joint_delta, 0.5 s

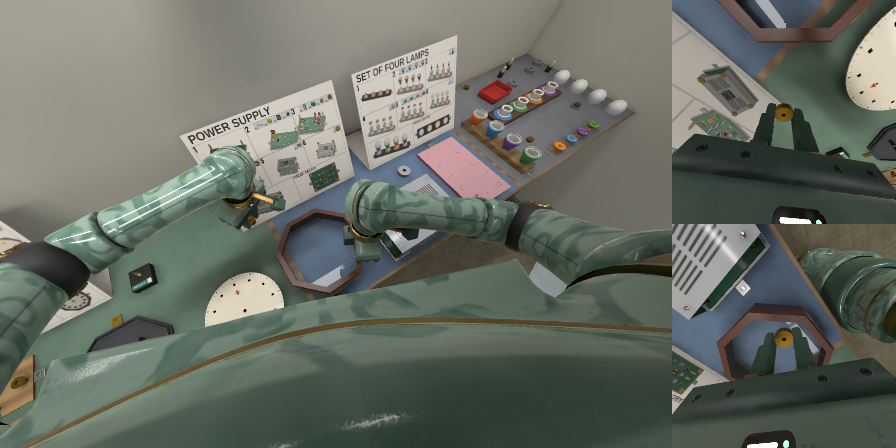R joints 37 33 -69 127 92 -131 -136, 277 -111 110, 0 0 -100, -99 12 0, 24. L joints 53 30 -73 104 90 -123 162, 418 149 112, 10 15 -98, -80 60 1, 24. Torso joints 425. Base. Camera 101 -13 629, 44 -9 -89, -21 -98 0

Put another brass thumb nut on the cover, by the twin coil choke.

R500500500500500500500489 L513444478477507485533489 B500500500
